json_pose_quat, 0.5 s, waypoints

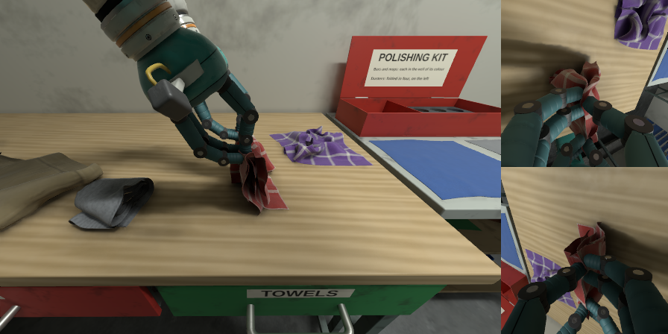R 431 17 935, 22 -47 -86, -11 86 -50, 0, tips 0 -7 146, 12 7 145, -12 6 147. L 512 25 932, -12 -50 -86, 8 -87 49, 0, tips 0 6 144, 12 -9 145, -12 -5 147. Base. Head 0 33. Camera 197 0 1055, 84 0 -54, 0 -100 0
{"right": {"position": [0.431, 0.017, 0.935], "rotation": [0.093, -0.081, 0.960, -0.252], "gripper": 0.000, "thumb": [0.000, -0.007, 0.146], "index": [0.012, 0.007, 0.145], "middle": [-0.012, 0.006, 0.147]}, "left": {"position": [0.512, 0.025, 0.932], "rotation": [0.258, 0.964, 0.023, -0.066], "gripper": 0.000, "thumb": [0.000, 0.006, 0.144], "index": [0.012, -0.009, 0.145], "middle": [-0.012, -0.005, 0.147]}, "base": [0.000, 0.000, 0.000], "head": [0.000, 0.576]}

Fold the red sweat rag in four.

{"right": {"position": [0.431, 0.027, 0.927], "thumb": [0.000, 0.016, 0.133], "index": [0.012, -0.006, 0.139], "middle": [-0.012, -0.014, 0.137]}, "left": {"position": [0.514, 0.037, 0.926], "rotation": [0.259, 0.963, 0.026, -0.068], "thumb": [0.000, -0.011, 0.134], "index": [0.012, 0.004, 0.139], "middle": [-0.012, 0.011, 0.138]}}
